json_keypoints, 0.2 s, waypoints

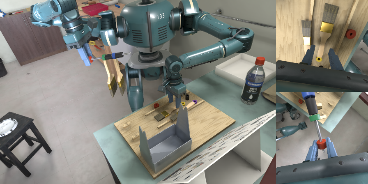R 417 -254 1115, 5 13 -99, 98 -21 2, 23. L 389 73 825, 0 1 -100, -87 -49 -1, 39. Base. Camera 1069 -49 1433, -79 -5 -61, 4 99 -13
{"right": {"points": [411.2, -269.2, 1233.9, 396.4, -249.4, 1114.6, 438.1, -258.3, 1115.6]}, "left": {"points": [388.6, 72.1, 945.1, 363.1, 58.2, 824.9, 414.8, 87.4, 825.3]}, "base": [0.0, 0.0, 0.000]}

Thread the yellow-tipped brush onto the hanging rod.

{"right": {"points": [411.0, -269.6, 1234.4, 407.4, -251.7, 1115.4, 427.0, -255.9, 1115.9]}, "left": {"points": [389.0, 71.3, 933.3, 363.6, 57.2, 813.2, 415.1, 86.8, 813.5]}, "base": [-0.1, -0.1, 0.000]}
